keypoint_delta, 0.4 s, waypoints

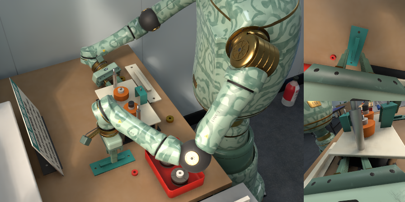R -122 1036 1136, 64 35 -68, -73 0 -69, 33. L -133 1012 798, 0 100 0, -43 0 90, 34. Base. Camera 1059, 0 69 72, 100 0 0

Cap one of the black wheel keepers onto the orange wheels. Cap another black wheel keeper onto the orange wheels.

R506503494499500500499500500 L500500500 B500500500
